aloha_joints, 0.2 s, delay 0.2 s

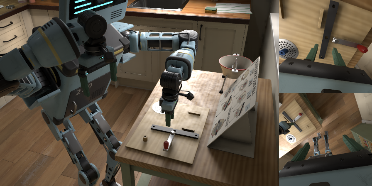R joints 160 39 -89 105 -52 106 -108, 397 -170 389, 0 0 -100, 0 -100 0, 110. L joints 123 36 -100 112 89 -82 96, 464 137 77, 1 0 -100, 36 -93 0, 47. Torso joints 366. Base. Camera 1018 -642 853, -57 61 -55, 75 67 -4
[2.153, 0.631, -1.738, 1.953, 1.557, -1.427, 1.683, 0.43, 2.792, 0.683, -1.554, 1.835, -0.911, 1.847, -1.889, 1.00, 0.366, 0.000, 0.000, 0.000]

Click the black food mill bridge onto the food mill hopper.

[2.067, 0.619, -1.791, 1.937, 1.458, -1.357, 1.705, 0.43, 2.787, 0.685, -1.557, 1.841, -0.914, 1.842, -1.889, 1.00, 0.368, 0.000, 0.000, 0.000]
